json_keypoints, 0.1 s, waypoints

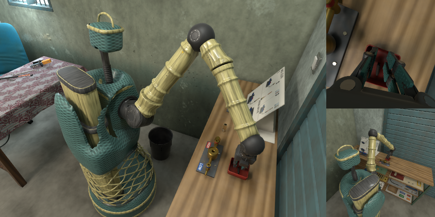R 227 -764 39, 30 13 -94, 38 -93 -1, 26. Base. Camera -457 -903 856, 56 53 -63, 69 -72 0
{"arm": {"points": [190.5, -779.9, 151.9, 218.4, -742.9, 38.9, 235.7, -785.1, 38.5]}, "base": [0.0, 0.0, 0.000]}

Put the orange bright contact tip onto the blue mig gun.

{"arm": {"points": [191.8, -779.3, 202.4, 218.3, -742.9, 88.8, 235.9, -785.1, 88.6]}, "base": [0.3, 0.0, 0.000]}
